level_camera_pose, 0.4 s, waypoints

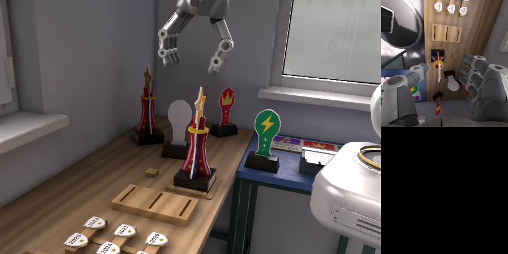R 11 103 791, -13 99 4, -95 -13 27, 79, tips 0 -52 176, 30 50 178, 0 50 178, -30 50 178. Camera 473, 2 32 95, 100 -5 0
R503526448487599504405487527079t500500500i500500500m500500500r500500500

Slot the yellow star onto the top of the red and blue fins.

done
